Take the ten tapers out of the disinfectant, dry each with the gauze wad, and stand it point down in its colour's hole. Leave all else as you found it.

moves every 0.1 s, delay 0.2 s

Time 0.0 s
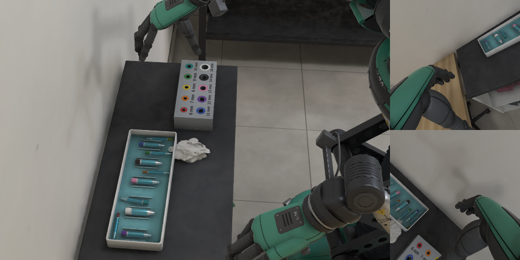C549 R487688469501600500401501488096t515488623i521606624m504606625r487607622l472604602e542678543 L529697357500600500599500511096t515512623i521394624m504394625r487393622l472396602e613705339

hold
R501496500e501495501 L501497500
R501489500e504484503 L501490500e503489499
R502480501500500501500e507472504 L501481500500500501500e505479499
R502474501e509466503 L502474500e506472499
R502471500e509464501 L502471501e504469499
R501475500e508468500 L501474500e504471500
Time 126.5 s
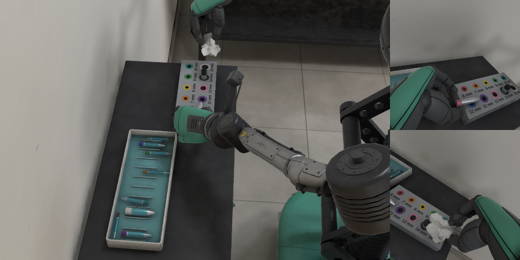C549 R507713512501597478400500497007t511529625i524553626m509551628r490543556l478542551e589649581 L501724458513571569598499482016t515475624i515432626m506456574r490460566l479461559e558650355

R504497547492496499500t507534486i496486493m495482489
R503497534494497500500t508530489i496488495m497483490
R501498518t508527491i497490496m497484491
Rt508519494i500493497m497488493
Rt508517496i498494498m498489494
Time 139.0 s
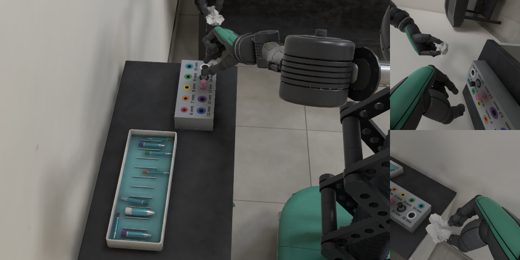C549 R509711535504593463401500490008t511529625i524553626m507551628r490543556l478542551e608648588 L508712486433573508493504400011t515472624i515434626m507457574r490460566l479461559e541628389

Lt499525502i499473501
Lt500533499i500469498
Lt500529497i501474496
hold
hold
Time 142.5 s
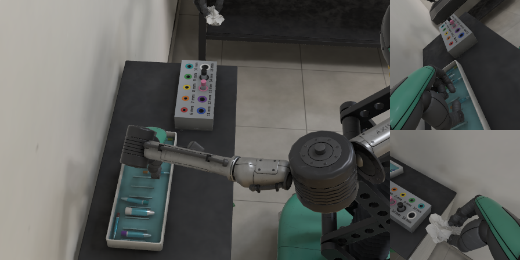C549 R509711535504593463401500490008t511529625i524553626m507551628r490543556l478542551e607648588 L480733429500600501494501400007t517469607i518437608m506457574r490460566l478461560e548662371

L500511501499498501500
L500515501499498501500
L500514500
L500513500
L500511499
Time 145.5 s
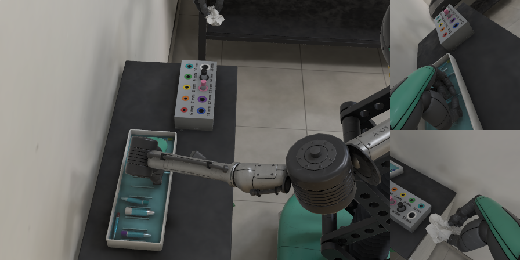C549 R509711535504593463401500490008t511529625i524553626m507551628r490543556l478542551e608648588 L480742429499600500496500400000t518462606i519446608m507457567r490460560l479460554e548666373

hold
L500499499m500499498r500499499l500499498
hold
L500496499
L500493500m500499499r499499499
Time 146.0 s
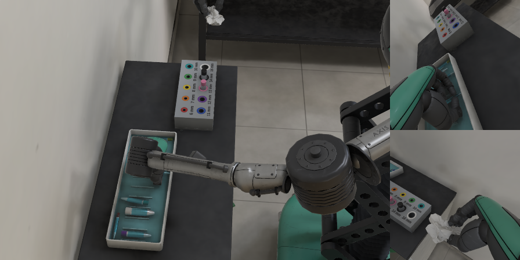C549 R509711535504593463401500490008t511529625i524553626m507551628r490543556l478542551e607648588 L480741429499600499496499400000t518462606i519446608m507456564r490459557l478459552e548666373

L500488500
L500485501500499500500
L501481504500495499500
L504479510500489499500
L507478518500479500500
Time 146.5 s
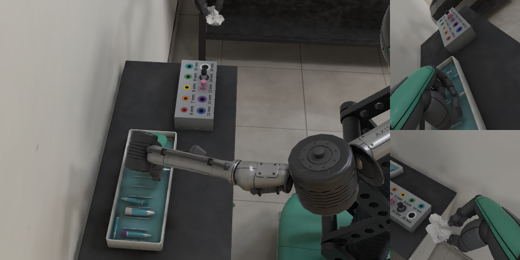C549 R509711535504593463401500490008t511529625i524553626m507551628r490543556l478542551e607648588 L480737429499600499497499400000t518462606i519446608m507455563r490458556l478458551e548664371

L509477524500471500500e509477480
L511479527500467500500
L511484527500468500500
L511489527501469499500
L510494526501469499500e497490503
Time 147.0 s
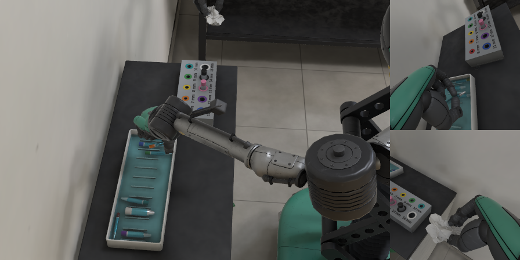C549 R509711535504593463401500490008t511529625i524553626m507551628r490543556l478542551e607648588 L484726440500600498540499408000t518462606i519446608m507455563r490458556l478458551e551655364

L510497525500470499500e496506506
L511500527500467500500e494521511
L511500530500462500500e490523520
L511501531500460501500e485518530
L511501530500462501500e482512537
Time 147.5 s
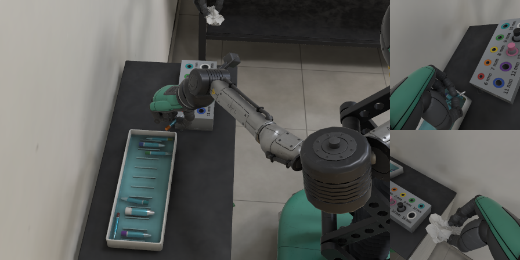C549 R509711535504593463401500490008t511529625i524553626m507551628r490543556l478542551e608648588 L490724453501600499582499444000t518462606i519446608m507455563r490458556l478458551e550653366

L510502525499470500500
L506502517499478500500
L503501509500488500500
L502501503500495500500
hold
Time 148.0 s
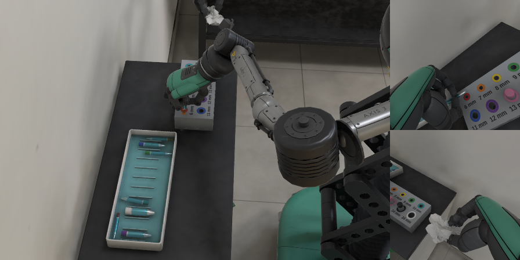C549 R509711535504593463401500490008t511529625i524553626m507551628r490543556l478542551e608648588 L494724466500600500600500493000t518462606i519446608m507455563r490458556l478458551e542660381

hold
L500504500503501500500
L501508501506501500500
L501510500505501500500
L501510500503500500500
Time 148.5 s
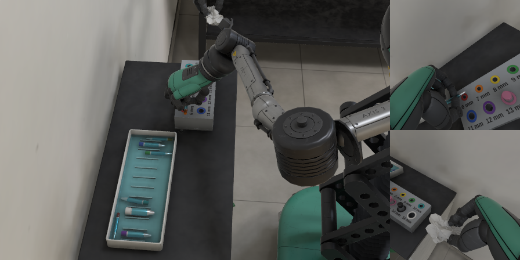C549 R509711535504593463401500490008t511529625i524553626m507551628r490543556l478542551e608648588 L495726467500600502600500495000t518462606i519446608m507455563r490458556l478458551e542661382

L501510499
L500508500
L500505500
L500504500
hold
